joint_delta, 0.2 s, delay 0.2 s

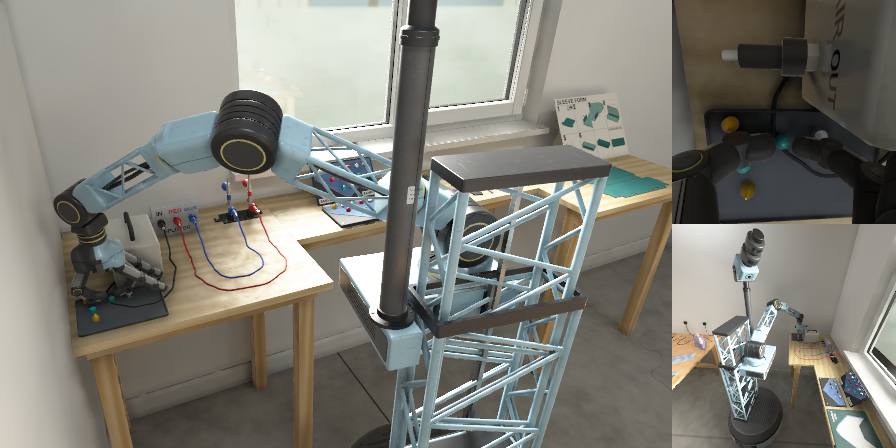R joints -89 58 -34 73 25 57 138, 378 760 18, 13 -5 -99, 12 -99 7, 15, tips 0 -20 158, 30 121 160, 0 18 160, -30 122 159. Torso joints 478. Base. Camera -785 579 773, 84 -29 -46, -31 -95 3

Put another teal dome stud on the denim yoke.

R500503502501501495500488t500504500i500503497m500493500r500503497 B500500500
